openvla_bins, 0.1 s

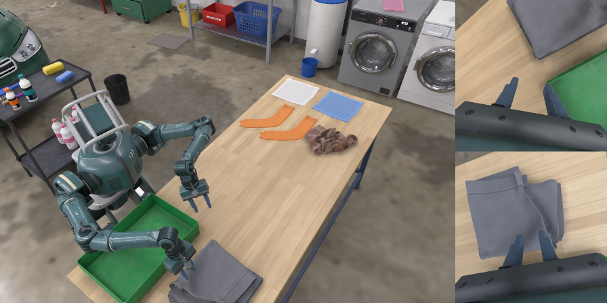R -144 450 1248, 26 77 58, -61 60 -52, 29. L -105 233 1405, 31 81 49, -94 32 7, 49. Base. Camera 1350, -4 -72 -69

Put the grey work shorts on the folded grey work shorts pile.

129 137 133 128 124 130 46 128 128 128 128 128 128 114 128 128 128
